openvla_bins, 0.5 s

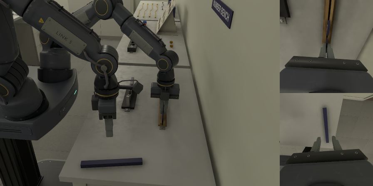R -93 108 746, -1 86 51, 9 51 -86, 38. L 98 74 1013, -2 86 51, 100 6 -7, 4. Base. Camera 628, 2 -86 -50

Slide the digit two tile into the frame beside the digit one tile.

128 128 128 128 128 128 88 114 75 117 128 128 128 0 128 128 128
